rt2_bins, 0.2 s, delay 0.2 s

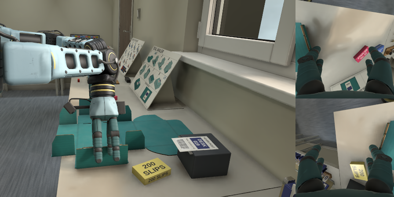R 480 -280 97, 1 -45 -89, -1 89 -45, 112, tips 19 -65 131, 19 65 131, -19 65 131, -19 -64 131. L 471 264 96, -1 45 -89, -1 89 45, 112, tips 19 64 131, 19 -65 131, -19 -65 131, -19 64 131. Base. Camera 447 -764 397, 25 92 -31, 97 -24 6

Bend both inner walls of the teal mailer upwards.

0 128 140 124 128 129 128 0 128 128 128 128 128 128 128 127 128 128 128 128 128 116 123 128 128 129 0 128 128 128 128 128 128 128 128 128 128 128 128 128 128 128
